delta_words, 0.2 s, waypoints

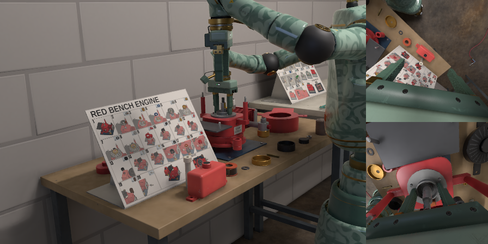R 140 348 1571, 0 100 1, -73 0 68, 52. L 103 151 1150, 0 100 0, -23 0 -97, 110. Base. Camera 1263, -1 24 97, 100 5 0

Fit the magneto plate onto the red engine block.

R down 3 away 2 tipaway 0 close 10 L left 1 B500500500
